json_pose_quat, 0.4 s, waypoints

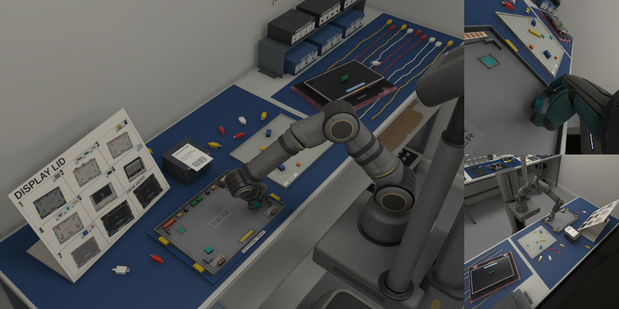R 398 156 15, 0 0 -100, -3 -100 0, 7, tips 15 25 91, 15 51 92, 6 38 53. Base. Camera -199 975 1169, 48 -56 -68, -76 -65 0
{"arm": {"position": [0.398, 0.156, 0.015], "rotation": [0.001, -1.000, 0.013, -0.001], "gripper": 0.007, "thumb": [0.015, 0.025, 0.091], "index": [0.015, 0.051, 0.092], "middle": [0.006, 0.038, 0.053]}, "base": [0.000, 0.000, 0.000]}

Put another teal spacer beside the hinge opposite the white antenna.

{"arm": {"position": [0.397, 0.156, 0.012], "gripper": 0.010, "thumb": [0.015, 0.022, 0.091], "index": [0.015, 0.054, 0.092]}}
